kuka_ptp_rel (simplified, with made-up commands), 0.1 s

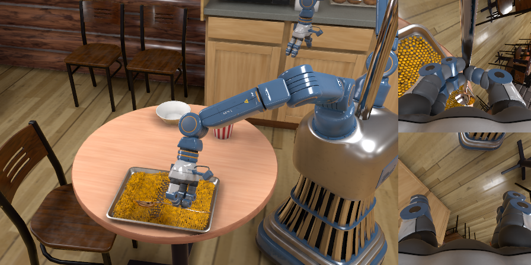R joints -19 12 -8 117 -21 57 -67, 390 -160 946, 0 0 -100, 0 100 0, 115, tips 0 -72 116, 15 70 117, -15 70 117. L joints 106 40 56 80 -94 60 -97, 109 814 857, -33 57 -76, -12 77 63, 0, tips 0 12 108, 16 -8 112, -15 -9 112. Torso joints 60. Camera -472 1285 1635, 59 -56 -58, -68 -73 0

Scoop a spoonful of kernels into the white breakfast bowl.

R: PTP_REL {A1 0.04, A2 0.06, A3 -0.02, A4 0.00, A5 0.00, A6 -0.07, A7 -0.03}
L: PTP_REL {A1 -0.90, A2 0.78, A3 -1.37, A4 0.84, A5 -3.08, A6 -0.22, A7 2.95}
